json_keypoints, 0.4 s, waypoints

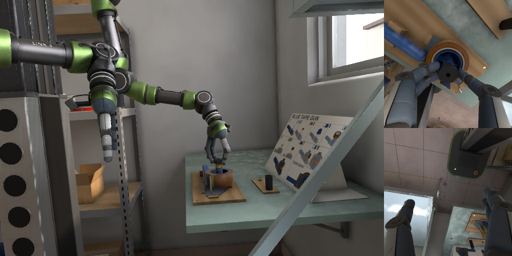R 183 -220 242, 0 0 -100, -26 96 0, 126, tips 0 -75 146, 12 74 147, -12 74 147. L 491 119 118, 0 0 -100, 57 -82 0, 33, tips 0 26 146, 12 -24 147, -12 -24 147. Base. Camera 372 -811 338, 3 99 -10, 100 -3 -6
{"right": {"points": [182.7, -220.4, 361.7, 202.1, -290.7, 241.7, 163.5, -149.8, 241.8], "thumb": [0.0, -74.9, 145.6], "index": [11.5, 73.6, 146.7], "middle": [-11.5, 73.6, 146.7]}, "left": {"points": [490.4, 119.1, 238.2, 505.5, 96.8, 118.3, 475.5, 140.4, 118.0], "thumb": [0.0, 25.9, 145.8], "index": [11.5, -24.1, 146.6], "middle": [-11.5, -24.3, 146.6]}, "base": [0.0, 0.0, 0.000]}

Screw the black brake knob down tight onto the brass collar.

{"right": {"points": [182.7, -220.2, 361.8, 202.0, -290.6, 241.8, 163.4, -149.7, 241.8]}, "left": {"points": [489.9, 118.2, 237.4, 493.2, 101.4, 117.4, 486.5, 136.2, 117.5], "thumb": [0.0, 19.0, 143.9], "index": [11.5, -17.5, 146.6], "middle": [-11.5, -18.5, 145.9]}, "base": [-0.2, -0.1, 0.000]}
